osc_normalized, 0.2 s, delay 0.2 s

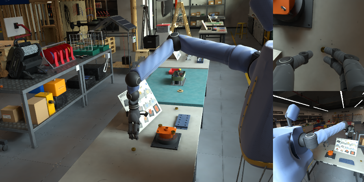R 751 -150 101, -1 -1 -100, -5 100 -1, 31, tips 0 -28 177, 15 26 178, -15 26 178. Base. Camera 281 1134 871, 31 -89 -33, -95 -31 -5

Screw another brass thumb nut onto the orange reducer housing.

[0.016, 0.017, -0.064, 0.000, 0.000, 0.000, 0.59, 0.000, 0.000, 0.000, 0.000, 0.000, 0.000, 0.000, 0.000, 0.000, 0.000, 0.000, 0.000]
